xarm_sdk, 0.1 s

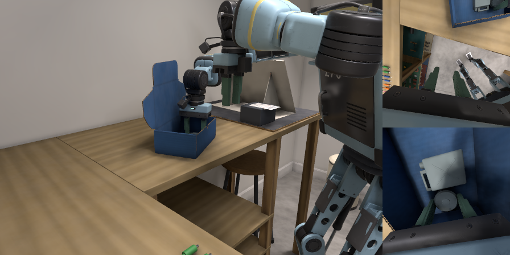R 528 -184 18, 1 0 -100, 90 -44 1, 52. L 462 100 208, 2 1 -100, -75 -66 -2, 34. Base. Camera 636 821 359, -9 -95 -30, -100 9 0
right.set_servo_cartesian([528.3, -184.1, 18.0, 179.4, 0.0, 63.9])
right.set_gripper_position(403)
left.set_servo_cartesian([462.2, 100.1, 207.6, -179.1, -0.3, -48.8])
left.set_gripper_position(266)
base.move(0.0, 0.0, 0.0)

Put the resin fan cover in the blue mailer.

right.set_gripper_position(681)
left.set_servo_cartesian([462.4, 100.2, 207.3, -179.1, -0.2, -48.8])
